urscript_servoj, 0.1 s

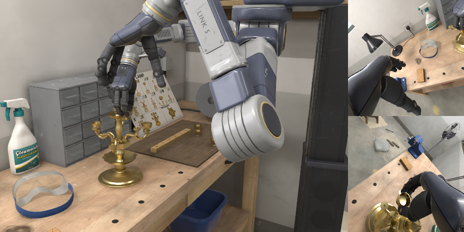R joints 14 88 -93 77 105 -57 -31, 477 74 260, 0 -6 -100, 2 100 -6, 27, tips 14 24 124, 24 65 125, 6 67 125, -10 43 56, -22 42 51. L joints -92 -66 147 124 82 -115 15, 322 374 413, 0 0 -100, -100 0 0, 96, tips 15 12 123, 21 -106 124, 4 -106 125, -13 -107 122, -28 -104 102. Torso joints 760. Base. Camera 47 1016 536, 27 -92 -28, -96 -28 0
servoj([0.2491, 1.5360, -1.6213, 1.3424, 1.8335, -0.9934, -0.5492]) # right
rq_move(183) # right
set_thumb([0.014, 0.024, 0.124]) # right
set_index([0.024, 0.065, 0.125]) # right
set_middle([0.006, 0.067, 0.125]) # right
set_ring([-0.010, 0.043, 0.056]) # right
set_little([-0.022, 0.042, 0.051]) # right
servoj([-1.6015, -1.1577, 2.5630, 2.1555, 1.4290, -2.0014, 0.2671]) # left
rq_move(0) # left
set_thumb([0.015, 0.012, 0.123]) # left
set_index([0.021, -0.106, 0.124]) # left
set_middle([0.004, -0.106, 0.125]) # left
set_ring([-0.013, -0.107, 0.122]) # left
set_little([-0.028, -0.104, 0.102]) # left
set_torso([0.760])
set_base([0.000, 0.000, 0.0000])

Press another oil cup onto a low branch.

servoj([0.0888, 1.5069, -1.6053, 1.1460, 1.8284, -0.9966, -0.5908]) # right
rq_move(222) # right
set_thumb([0.017, 0.045, 0.118]) # right
set_index([0.022, 0.055, 0.122]) # right
set_middle([0.006, 0.058, 0.122]) # right
set_little([-0.021, 0.041, 0.052]) # right
servoj([-1.5985, -1.1467, 2.5575, 2.1625, 1.4228, -1.9993, 0.2639]) # left
set_torso([0.763])
